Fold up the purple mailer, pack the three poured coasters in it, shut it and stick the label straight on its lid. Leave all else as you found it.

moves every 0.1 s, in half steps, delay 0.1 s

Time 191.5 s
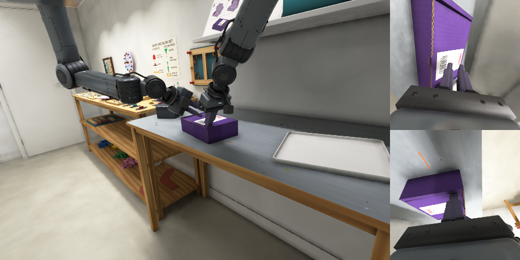C517 R507551428476586544412500452000e546443343 L505544446571559539551419528011e386496449

L573508542
L556520532500502500497
L534530521
L514528509
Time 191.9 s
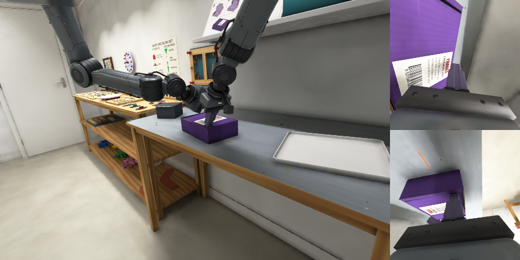C517 R507551428476586544412500452000e546443343 L520546455571559539552419528000e398495451

L501516502
L482508492
L466506484
L451506474
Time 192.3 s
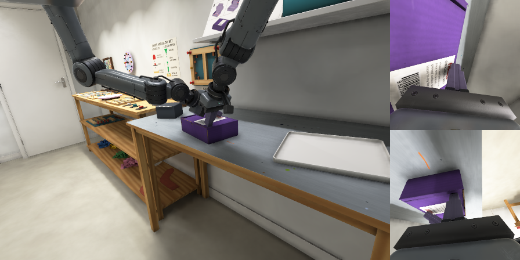C517 R507551428475586544412500452000e546443343 L520550455571558539551419528000e398495450

L443508469
L439508466
L437508465
L437506465e460500496
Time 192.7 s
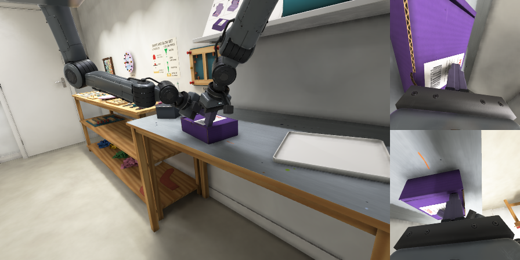C517 R507551428475586544412500452000e546443343 L511551450572558539551419528000e391496449

L443506469
L465506482
hold
L492504497
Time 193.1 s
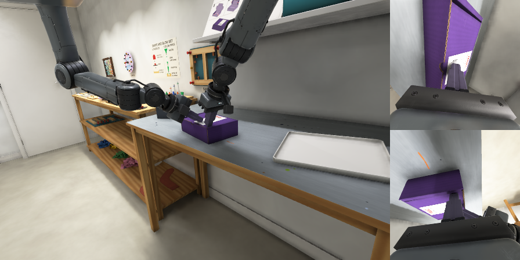C517 R507551428475586544412500452000e546443343 L501551444572558539551419528000e384496448

hold
R499508498499500498540 L492500497499500503540
R500488496499500498540 L486480497499500503540
R501464491499500498540 L477456501500500500540
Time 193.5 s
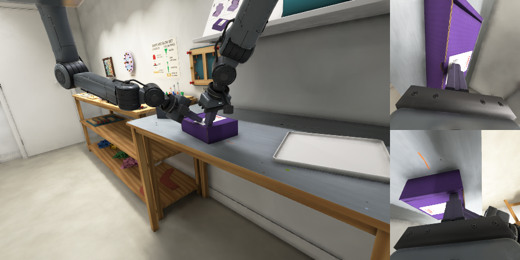C517 R507551428476586544412500452000e546443343 L500551444571559539552419528000e383496448

R500440474500500500540 L460442514500500500540
R501434452500500500540e511454442 L442440532500500500540
R500444434500500500540e506454427 L429444543500500500540
R497456426500500500540 L427448548500498500540
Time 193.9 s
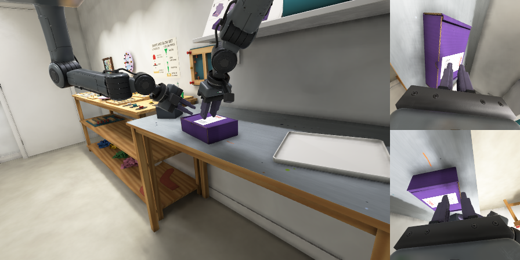C517 R507539420476586544412500452043e548434330 L490538448571559538552419528029e370493456

R498468434500500500540 L427450548500498500540
R498478451498500501529 L428452548502500499540
R499486475 L441460541502500499529
R500494489 L458472530
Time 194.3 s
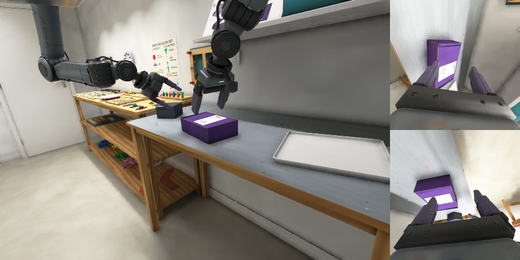C517 R506532407476587544412500452094e546429318 L474527459571559539552419528087e356485467

L478484515
L492492507
hold
L500502500
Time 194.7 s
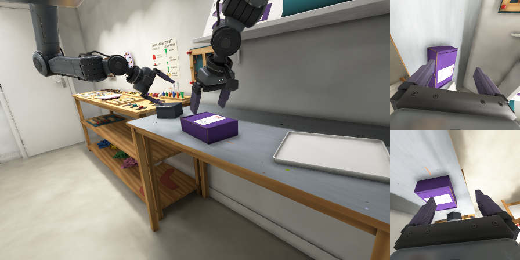C517 R506532406476587544412500452094e546429318 L469524462571559539552419528094e353482469

hold
hold
hold
hold
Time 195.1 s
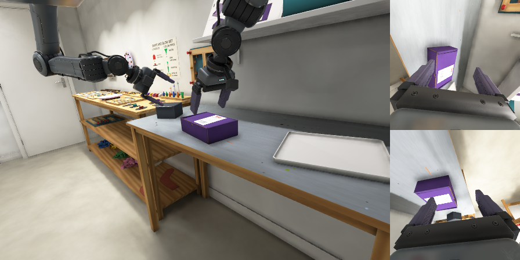C517 R506532406476587544412500452094e546429318 L469524462571559539552419528094e353482469

hold
hold
hold
hold
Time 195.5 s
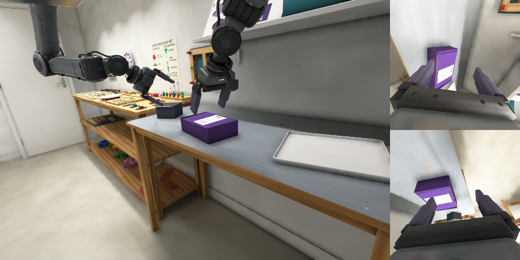C517 R506532406476587544412500452094e546429318 L469524462571559539552419528094e353482469

hold
hold
hold
hold
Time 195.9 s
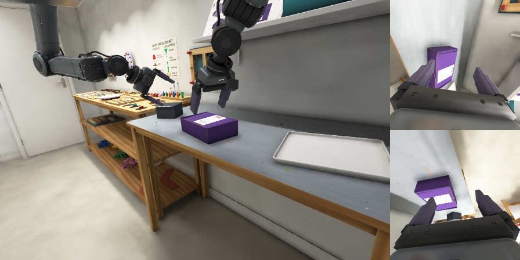C517 R506532406476587544412500452094e546429318 L469524462571559539552419528094e353482469

done
